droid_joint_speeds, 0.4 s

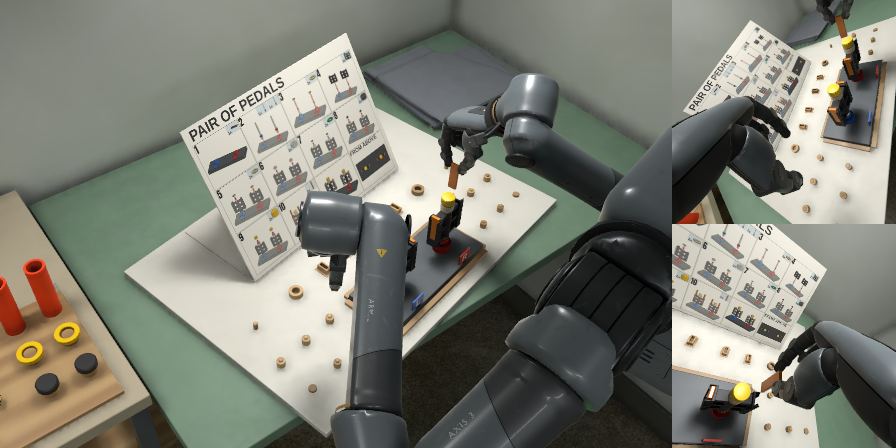R joints 4 18 -33 135 -14 -104 51, 457 -150 206, 5 1 -100, 95 -31 4, 2, tips 16 34 123, 25 61 125, 6 44 63, -14 42 56. L joints 7 63 -16 140 59 -69 11, 456 178 216, 0 0 -100, -73 68 0, 31, tips 16 -14 123, 26 -79 125, 6 -43 75, -13 -40 67. Torso joints 719. Base. Camera -34 740 1045, 46 -54 -71, -75 -66 0

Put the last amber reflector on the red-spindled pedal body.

[-0.13, 0.04, -0.05, 0.07, -0.08, 0.06, 0.04, 1.00, 0.000, 0.000, 0.000, 0.000, 0.000, 0.000, 0.000, 0.000, 0.000, 0.000, 0.000, 0.000, 0.00, 0.00, 0.00, 0.00, 0.00, 0.00, 0.00, 0.68, 0.000, 0.000, 0.000, 0.000, 0.000, 0.000, 0.000, 0.000, 0.000, 0.000, 0.000, 0.000, 0.000, 0.000, 0.000, 0.000]
